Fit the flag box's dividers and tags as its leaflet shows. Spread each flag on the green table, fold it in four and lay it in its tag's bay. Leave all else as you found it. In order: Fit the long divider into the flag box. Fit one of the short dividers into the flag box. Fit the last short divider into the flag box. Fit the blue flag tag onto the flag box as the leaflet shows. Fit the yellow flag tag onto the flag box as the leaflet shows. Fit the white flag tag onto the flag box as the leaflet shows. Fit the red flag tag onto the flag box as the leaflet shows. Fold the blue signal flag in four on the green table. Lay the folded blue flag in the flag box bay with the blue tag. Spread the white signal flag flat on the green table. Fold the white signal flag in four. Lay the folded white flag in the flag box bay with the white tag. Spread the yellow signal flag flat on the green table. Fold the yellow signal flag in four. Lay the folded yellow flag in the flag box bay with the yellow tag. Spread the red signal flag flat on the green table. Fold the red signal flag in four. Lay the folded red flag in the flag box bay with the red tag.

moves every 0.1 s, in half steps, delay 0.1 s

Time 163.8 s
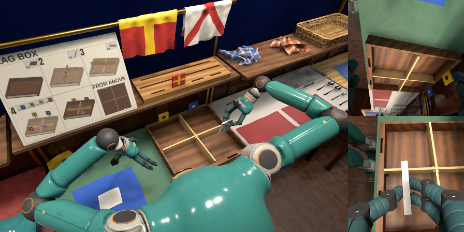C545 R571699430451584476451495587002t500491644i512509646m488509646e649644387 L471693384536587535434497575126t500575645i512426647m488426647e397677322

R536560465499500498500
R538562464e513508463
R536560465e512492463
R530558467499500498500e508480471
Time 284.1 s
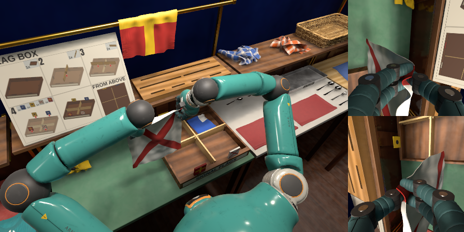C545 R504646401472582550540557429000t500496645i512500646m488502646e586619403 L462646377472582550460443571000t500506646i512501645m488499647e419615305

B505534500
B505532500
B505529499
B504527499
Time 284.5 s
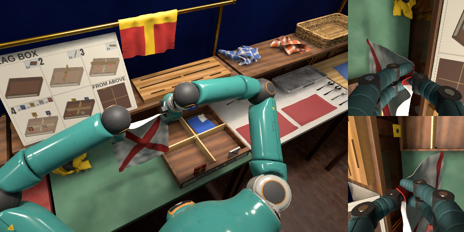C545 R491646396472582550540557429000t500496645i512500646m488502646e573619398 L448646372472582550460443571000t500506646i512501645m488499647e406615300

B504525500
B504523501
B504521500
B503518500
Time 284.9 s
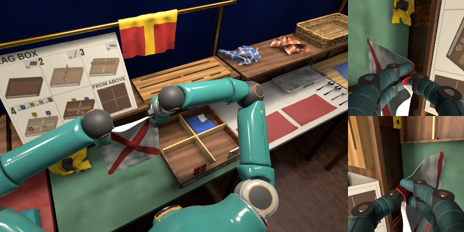C545 R482646393472582550540557429000t500496645i512500646m488502646e564619394 L439646369472582550460443571000t500506646i512501645m488499647e396615296

B502515500
B502512500
B502510500
B501507500
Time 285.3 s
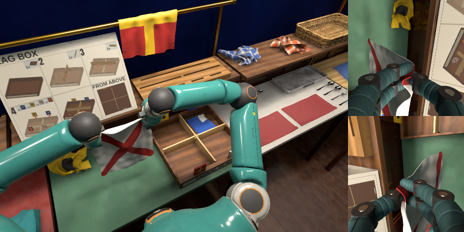C545 R476646391472582550540557429000t500496645i512500646m488502646e558619392 L434646367472582550460442571000t500506646i512501645m488499647e391615295

B500504500
hold
hold
hold
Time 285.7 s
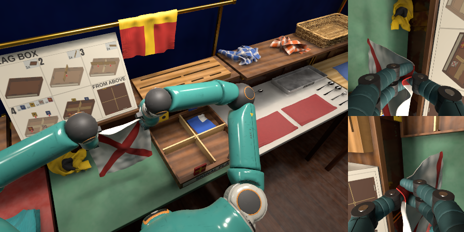C545 R476646390472582550540557429000t500496645i512500646m488502646e557619392 L433646366472582550460442571000t500506646i512501645m488499647e390615294

hold
hold
hold
hold
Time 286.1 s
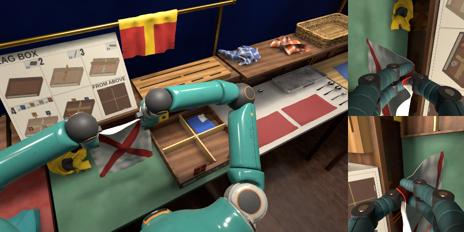C545 R476646391472582550540557429000t500496645i512500646m488502646e557619392 L433646366472582550460443571000t500506646i512501645m488499647e390615294

hold
hold
hold
R505506490495500498500 L505506490495500498500
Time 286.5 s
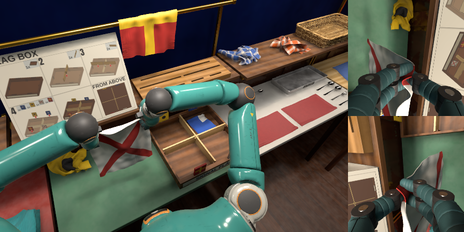C545 R476646390472582550540557428000t500496645i512500646m488502646e557619392 L433646366472582550460443572000t500506646i512501645m488499647e390615294

R511514479492500495500 L511514479492500495500
R518522469489500494500 L516522468488500492500
R522526463484500491500 L518526463486500491500
R523528461481500490500 L521528460484500491500
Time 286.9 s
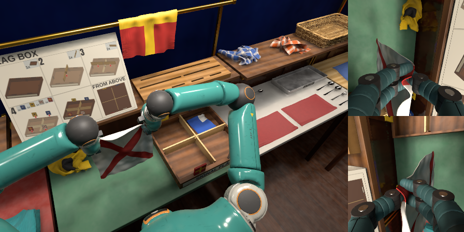C545 R479651384476587543543549424000t500496645i512500646m488502646e558619392 L436651360476587543457451576000t500506646i512501645m488499646e390616294

R523530459481500490500 L522530457481500490500
R525530458483500489500 L522530457480500488500
R525530458481500490500 L522530457480500488500
R524530456481500490500 L521532455481500490500
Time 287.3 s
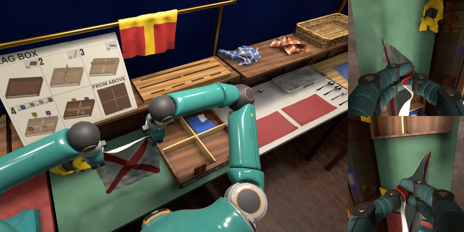C545 R484657375482593531546536419000t500496645i512500646m488502646e558621393 L441657350483594531454465581000t500506646i512501645m488499646e389618293

R525532458481500490500 L522532457481500490500e494502496
R522534462483500489500 L520534462484500491500
R518538469486500492500 L516538468486500492500
R512548480492500495500 L511548479492500495500
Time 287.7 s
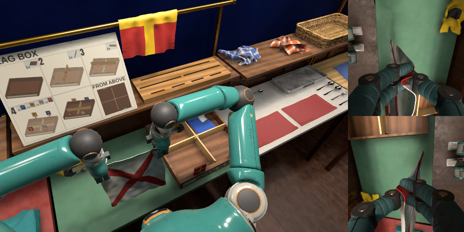C545 R489665367489597520548523415000t500496645i512500646m488502646e558624394 L445665342489597520452477585000t500506646i512502645m488499646e388619293

R507554491e503518507 L506554489
R502558495 L503558497
R500558500 L500558500
R495552508 L495552508e494522507
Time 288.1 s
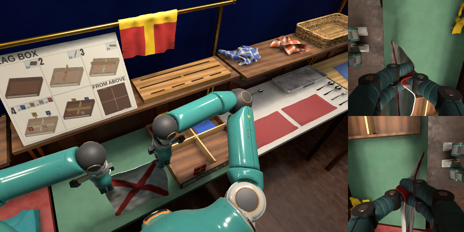C545 R490677365490598519548521415000t500496645i512500646m488502646e558629396 L446677340490598518452479585000t500506646i512501645m488499646e386625295

R490550519503500501500 L490550519501500502500e492522507
R485548527 L484546530503500503500e495522508
R481544533503500503500 L481544533505500502500
R480544536503500503500 L479546534505500502500
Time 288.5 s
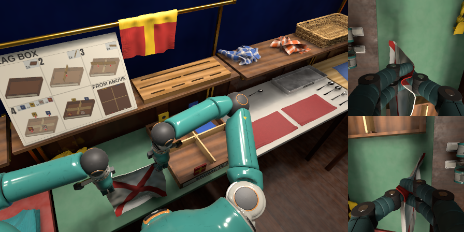C545 R487687371489597520548523415000t500496645i512500646m488502646e558635398 L443687346488597520452477585000t500506646i512501645m488499646e384630297

R480544536505500502500 L480544536
R480544536505500502500 L481542535505500502500
R481544535505500502500 L480542536505500502500
R481542535506500504500 L480544536505500502500
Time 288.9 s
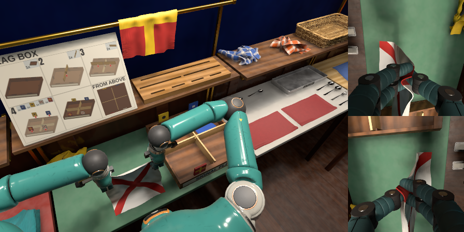C545 R483697378487596523547527416000t500496645i512500646m488502646e557641399 L438696353487596523452473584000t500506646i512501645m488499647e383636299

R480544536 L481544533505500502500
R480544536503500503500 L481544533505500502500
R481544535505500502500 L480544536505500502500
R481542535505500502500 L480544536503500503500
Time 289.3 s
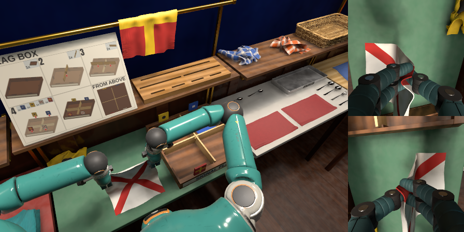C545 R478706386485595526547530417000t500496645i512500646m488502646e556647400 L434706361485595526453470583000t500506646i512501645m488499647e383643301

R480542536505500502500 L480542536503500503500
R480544536503500503500 L479542534505500502500
R481544535 L479542534
R480542538 L480542536500500500500
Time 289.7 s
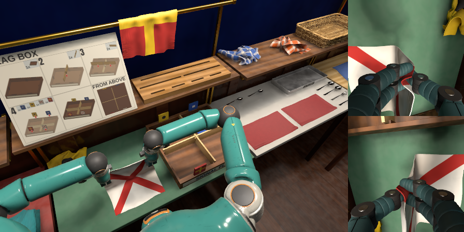C545 R474716394484595528547532418000t500496645i512500646m488502646e554653401 L430716369484595529453467582000t500506646i512501645m488499647e383649303

R478540538497500499500 L478542538497500499500
R478540538495502498500e483516500 L478542538495500498500
R478540538495502498500 L478540538494500496500e509518518
R478540538495500498500 L478540538494500496500e512516519
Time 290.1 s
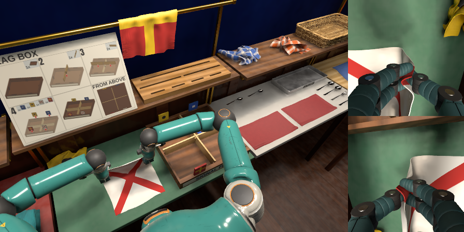C545 R469725402486596526547529417000t500496645i512500646m488502646e551658401 L425725377486596525453471583000t500506646i512501645m488499647e385654307

R480540538494500496500 L477538539495500498500
R478538538495500498500 L477540539495500498500
R478542538493500498500 L478542537494500496500
R479540540495500498500 L478542537494500496500
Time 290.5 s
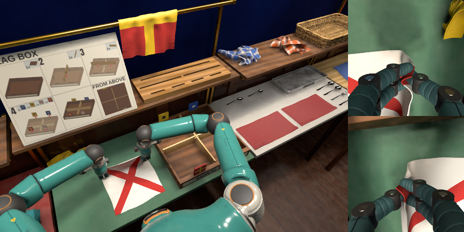C545 R465734410488597521548524415000t500496645i512500646m488502646e546663400 L421734385489597520452477584000t500506646i512501645m488499646e388659311

R479538540494500496500 L478540538495500498500
R478540538494500496500 L478540538495500498500
R478540538494500496500 L477538539494500496500
R478534538492500497500 L478534537492500497500
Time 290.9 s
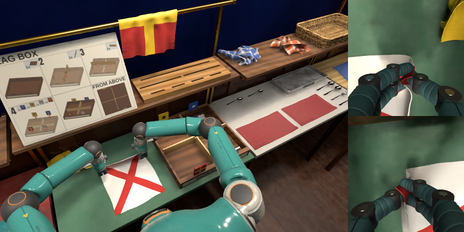C545 R460743419492599515548517414000t500495645i512500646m488502646e538669398 L415743394492599515451483586000t500506646i512502645m488499646e394665317

R480528536492500497500 L479530534490500497500
R484520530492500497500 L483522528492500497500
R487514522492500497500 L487514522494500496500
R492506514 L492508512497500497500
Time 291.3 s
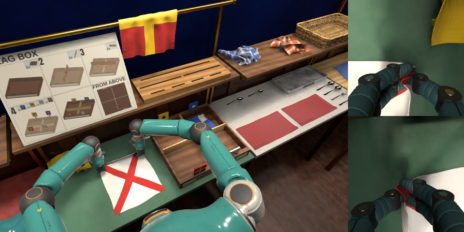C545 R457747425494599509549511413000t500495645i512500646m488502646e529672395 L413747400495599510451489587000t500506646i512502645m488499646e401670323

hold
hold
hold
hold
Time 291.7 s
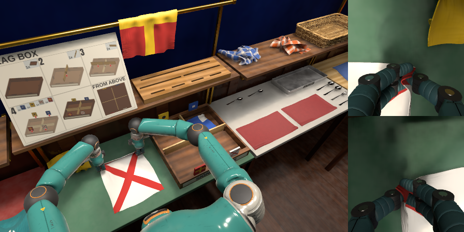C545 R456747425495599509549510413000t500495645i512500646m488502646e528673395 L412747400495599509451490587000t500506646i512502645m488499646e401670323

hold
R499502503497500497500 L499500503496500500500
R498502505494500496500 L498502505492500497500
R498504505492500497500 L496504506492500495500
R498504505492500495500 L495504504492500497500
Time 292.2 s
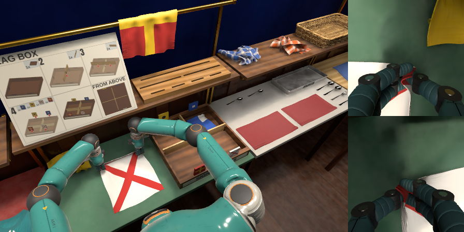C545 R456748426496600506549507413000t500495645i512499646m488502646e525673394 L412748401497600506451493587000t500506646i512502645m488499646e404671326

R498504505492500495500 L497504503492500497500
R497502503492500497500 L497504503492500497500
R499502503
hold
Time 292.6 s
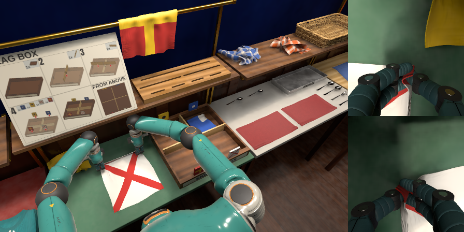C545 R456748426499600500549500413000t500495645i512499646m488502646e520674391 L412748401500600500451500587000t500506646i512501646m488499646e409672328

L498500501500500500500
hold
hold
hold
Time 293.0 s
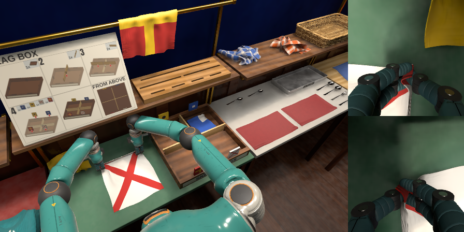C545 R456748427499600500549500413000t500495645i512499646m488502646e520674391 L411748401500600500451500587000t500506646i512501646m488499646e409672328

hold
Rt500524485i500483490m500483490 Lt500476485i500516490m500518489
Rt500506494i500500497m500499497 Lt500493494i500500497m500501496
Rt500485499i500517500m500517500 Lt500514499i500481500m500482500
Rt500482500i500524501m500522501 Lt500521501i500480501m500480501
Rt500476502i500527502m500524502 Lt500522501i500474501m500476501
Rt500486501i500516501m500513501 Lt500512501i500485501m500486501
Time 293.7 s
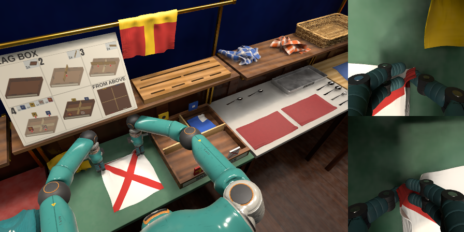C545 R456748427500600500549500413019t500482644i512516646m488518646e520674391 L411748401500600500451500587019t500521645i512484646m488483646e409672328

Rt500494500i500506500m500505500 Lt500504500i500493501m500494500
hold
Rm500499500 Lt500499500
Rt500503500i500497500m500497500
Rt500507499i500495499m500494499
Rt500509498i500493498m500493498
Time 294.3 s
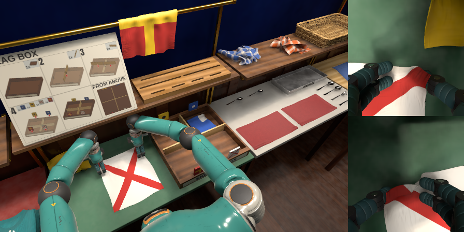C545 R456748427500600500549500413034t500474645i512525646m488525646e520674391 L411748401500600500451500587036t500527646i512474647m488474647e409672328

Rt500506499i500495499m500495499
Rt500502500
Rt500499501i500499501
Ri500500501m500500501
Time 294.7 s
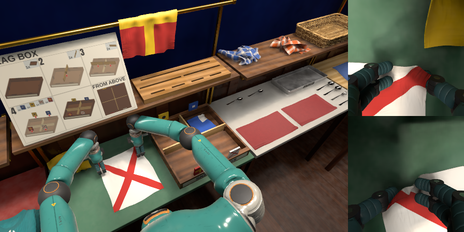C545 R456748427500600500549500413023t500480644i512520646m488519645e520674391 L411748401500600500451500587036t500527646i512474647m488474647e409672328

R498494501t500498501m500501501 L501494502
R497482503 L500480504
R500468500 L501468502
R508462493503500501500 L505464492503500501500
R516464481505500502500t500494501i500506501m500506501 L514464480505500502500
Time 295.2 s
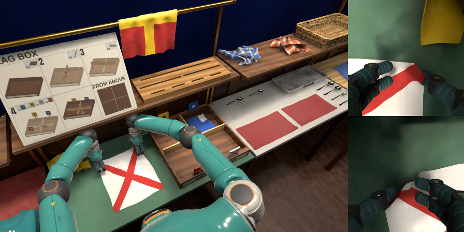C545 R456744427499600500549501413025t500478645i512520646m488520646e523671393 L412744402500600500451500587036t500527646i512474647m488474647e406669327

R523468470505500502500e558472527 L523468470506500504500e454468469
R518482476m500505500 L518482476
Ri500502500 L507494491502500499500
R499502498500500500500
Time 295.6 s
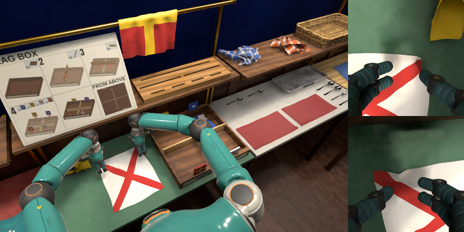C545 R459738422498600504549504413035t500473646i512525647m488525647e531667397 L415738397497600504451495587036t500527646i512474647m488474647e400665323

hold
hold
R507500491t500502500i500498500m500499500 L507500491t500498500i500503500m500502500
R515502479497500499500t500503499 L514502480t500497499i500503499
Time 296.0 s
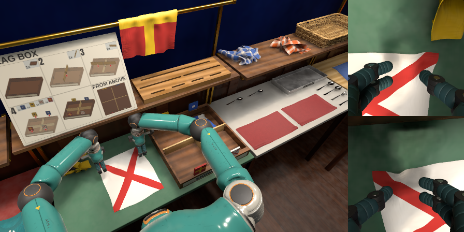C545 R459738422498600504549505413036t500473646i512526647m488526646e532667397 L415738397498600504451495587036t500527646i512474647m488474647e399665322

R524502469t500508498i500494499m500494499 L520502469497500499500t500492498i500507498m500506499
R528502461497500499500t500503500i500498500m500499500 L526502462495500498500t500497499i500503499m500502499
R530504461497500497500t500506499i500495499m500495499 L529504459t500494499i500505499m500505499
R530504461495500498500t500498501i500501501m500500501 L529504459497500499500t500502501i500498501m500499501
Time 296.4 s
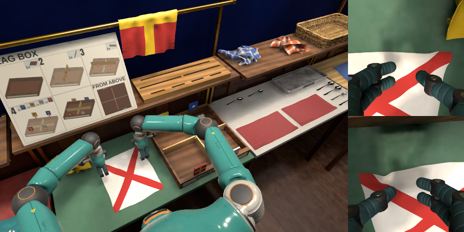C545 R464739415498600503549503413027t500478645i512522646m488523646e539667399 L420739390499600502451497587026t500522644i512479646m488478646e395665319

R528508461 L526508462497500497500
R526516466497500499500t500496501 L526516466
R518528476i500501500 L520530475497500499500m500499500
R512538482t500499500 L512538482e499512498
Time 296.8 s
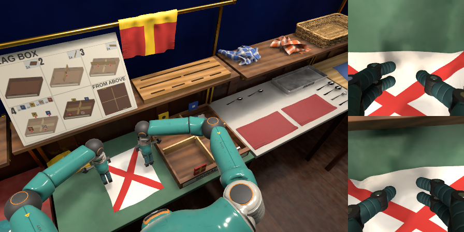C545 R470741407499600501549501413029t500476646i512522647m488523647e544669400 L426741382500600501451499587028t500523645i512477647m488477647e393666316

R505536492 L505534492
R501526497 L501524497
R500512500 L500512500
hold
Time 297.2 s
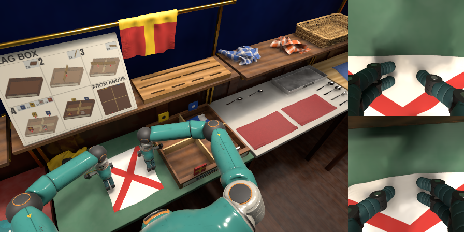C545 R471748405500600500549500413030t500476646i512523647m488523647e545672399 L426748380500600500451500587029t500523645i512477647m488477647e393668316

R500500500
hold
L500502500
R500502500 L500504500
R500504500 L500506500
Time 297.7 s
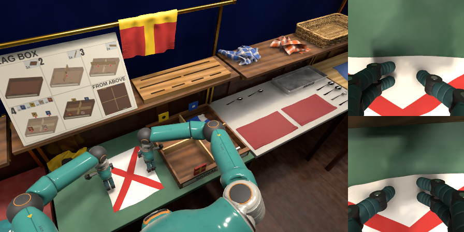C545 R471748405500600500549500413030t500476646i512523647m488523647e545672399 L426748380500600500451500587029t500523645i512477647m488477647e393669316

R500506500 L500506500
R500506500 L500504500
R500508500 L500506500
hold
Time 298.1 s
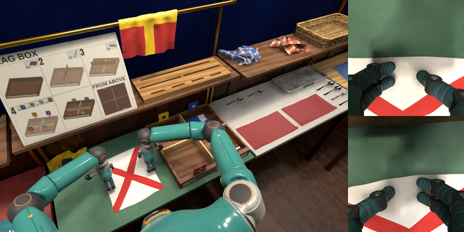C545 R471749405500600500549501413030t500476646i512522647m488523647e544673399 L427749380500600500451500587028t500523645i512478646m488477646e393669316

Ri500501500
Rm500501500
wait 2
Rt500505500i500496500m500495500 Lt500496500i500504500m500504500
R500504500
Rt500505500 Lt500496500m500504500
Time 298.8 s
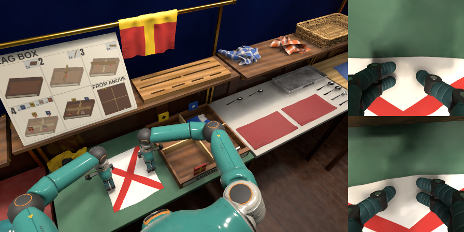C545 R471749405499600500549501413024t500479645i512520646m488520646e544673399 L427749380500600500451500587023t500521645i512480646m488480646e393669316

Rt500505500i500496500m500495500 Lt500496501i500503501m500504501
Rt500505500m500495500 Lt500496501i500503501m500504501
R501506502t500505500i500496500m500495500 L498502501t500495500i500503501m500504501
Rt500505500i500496500m500495500 Lt500494499i500504500m500505500
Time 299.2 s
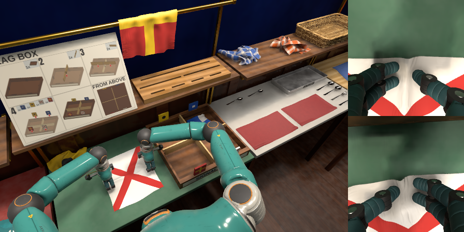C545 R471749405499600501549501413015t500484645i512517646m488515647e544673399 L427749380500600500451500587015t500516646i512484646m488484647e393669316

Rt500505500i500496500m500495500 Lt500494500i500505500m500505500
Rt500505500i500496500m500495500 L498504501t500495500m500505500
Rt500505500i500496500m500495500 L498504501t500495500i500504500m500505500
Rt500504500i500496500m500495500 Lt500495500i500504500m500505500
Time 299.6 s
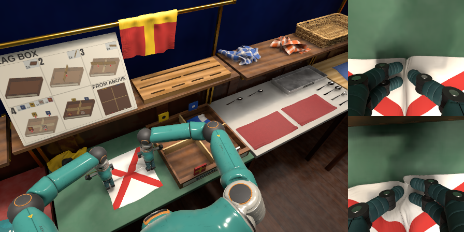C545 R471749405499600501549501413005t500490645i512513646m488510647e544673399 L427749380500600500451500587003t500509646i512489646m488490647e393669316

Rt500505500i500496500m500495500 L498506501t500495500i500504501m500505500
Rt500501500i500495500m500494500 Lt500494500i500504501m500505500
Ri500495500m500493499 L498506501t500498499i500505500m500503500
Rt500500499i500494500m500498499 L498506501t500492497i500505498m500505498
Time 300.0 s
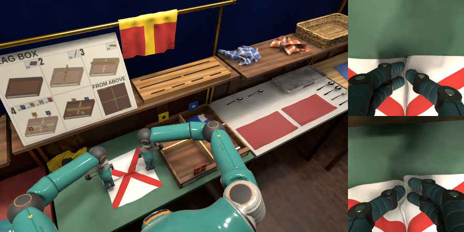C545 R471749405499600500549501413002t500490646i512510647m488507648e544673399 L427749380500600500451500587000t500508647i512491647m488491648e393669316

Ri500494499 Lt500481490i500513494m500514493
R501506502i500493499 Lt500472483i500520490m500522489
L498504501t500469480i500523488m500524487
Ri500494499
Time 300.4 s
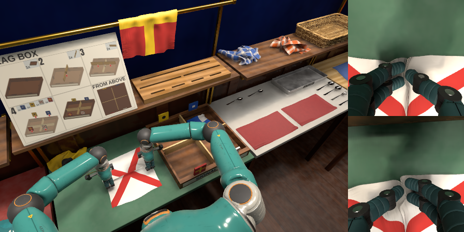C545 R471749405499600500549501413002t500488646i512506647m488508647e544673399 L427749380500600500451500587000t500507646i512491647m488492647e393669316

Rt500506498i500496498m500495498
Rt500517492i500488494m500486494
Rt500526485i500481489m500479489
Rt500528483i500478488m500477488 L500506500
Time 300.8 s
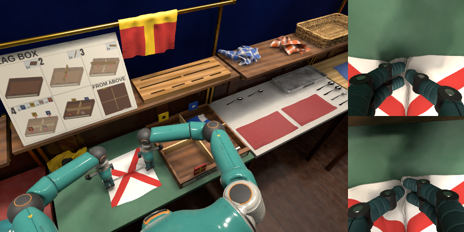C545 R471749405499600500549501413000t500491645i512504646m488507647e544673399 L427749380500600500451500587000t500507646i512491647m488492647e393669316

hold
Rt500521486i500481489
R503506503t500519488i500486492
R501504502m500488493
